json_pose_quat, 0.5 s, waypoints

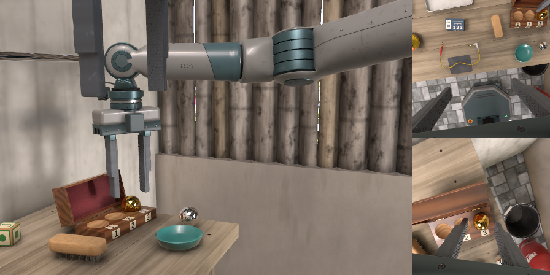R 772 -307 66, -1 0 -100, -52 -85 0, 56. L 584 -21 290, 0 0 -100, 0 -100 0, 128. Camera 313 408 303, 37 -92 -16, -93 -37 -1
{"right": {"position": [0.772, -0.307, 0.066], "rotation": [0.001, 0.963, -0.271, -0.002], "gripper": 0.056}, "left": {"position": [0.584, -0.021, 0.290], "rotation": [0.001, -1.000, -0.001, 0.001], "gripper": 0.128}}

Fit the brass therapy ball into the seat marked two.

{"right": {"position": [0.772, -0.308, 0.038], "rotation": [0.001, 0.962, -0.271, -0.001]}, "left": {"rotation": [0.000, -1.000, -0.001, 0.000]}}
